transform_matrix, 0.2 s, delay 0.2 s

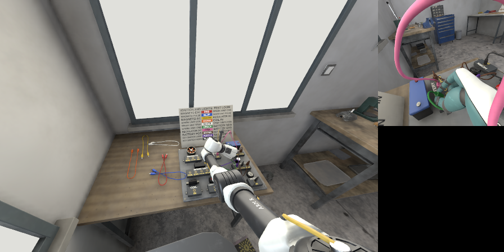R 557 -451 65, 49 -49 -72, -70 -71 0, 1, tips 15 36 124, 17 57 126, 7 45 63, -10 43 56, -22 42 51. Base. Camera 66 -9 740, 76 -20 -62, -25 -97 1
matrix: 0.511 -0.705 0.492 0.557 -0.506 -0.709 -0.491 -0.451 0.695 0.002 -0.719 0.065; gripper: 0.001; thumb: 0.015 0.036 0.124; index: 0.017 0.057 0.126; middle: 0.007 0.045 0.063; ring: -0.010 0.043 0.056; little: -0.022 0.042 0.051
base: 0.000 0.000 0.000

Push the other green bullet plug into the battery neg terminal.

matrix: 0.510 -0.705 0.492 0.557 -0.505 -0.709 -0.492 -0.451 0.696 0.002 -0.718 0.061; gripper: 0.000; thumb: 0.017 0.050 0.119; index: 0.019 0.043 0.120; ring: -0.011 0.043 0.055; little: -0.021 0.041 0.051
